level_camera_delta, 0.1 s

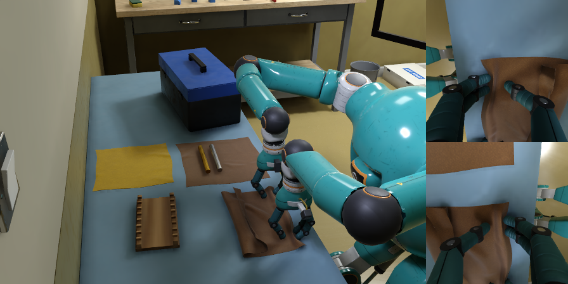R 163 771 1018, 1 100 0, 98 -1 19, 23, tips 0 -21 145, 12 19 147, -12 21 146. L 194 771 851, 1 100 0, -98 1 -19, 23, tips 0 21 145, 12 -19 147, -12 -20 146. Base. Camera 788, 0 51 86, 100 0 0

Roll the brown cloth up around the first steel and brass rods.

R498502500500500499491t500505500i500494500m500496500 L497502499500500499491t500495500i500505500m500504500
